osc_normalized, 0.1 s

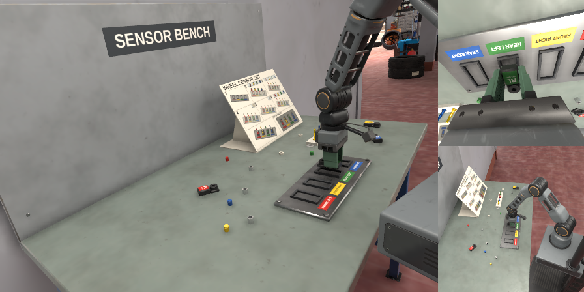R 466 -83 55, 0 0 -100, -29 96 0, 29. Base. Camera -29 601 435, 80 -49 -34, -55 -82 -13

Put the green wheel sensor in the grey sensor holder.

[-0.001, 0.003, -0.009, 0.000, 0.000, 0.000, 1.00, 0.000, 0.000, 0.000]
